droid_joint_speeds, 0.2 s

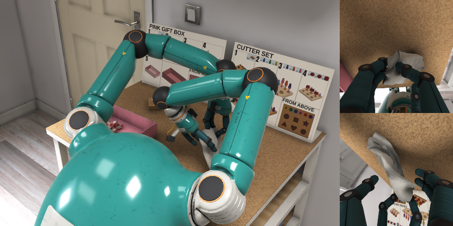R joints 152 27 -92 114 100 -98 38, 395 7 125, 43 -38 -82, 32 91 -25, 80, tips 0 -48 146, 12 48 147, -12 49 147. L joints 150 44 -102 95 -53 79 -28, 456 1 136, -8 2 -100, -18 -98 0, 0, tips 0 6 142, 12 -9 145, -12 -9 145. Torso joints 345. Base. Camera -496 -550 897, 67 53 -53, 62 -78 0

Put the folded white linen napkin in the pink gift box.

[0.00, 0.02, 0.00, 0.00, -0.01, 0.00, -0.02, 0.43, 0.000, 0.000, 0.000, 0.000, -0.009, 0.000, 0.000, -0.010, 0.000, 0.00, 0.00, 0.00, 0.00, 0.00, 0.00, 0.00, 1.00, 0.000, 0.000, 0.000, 0.000, 0.000, 0.000, 0.000, 0.000, 0.000, 0.000, 0.000, 0.000, 0.00]
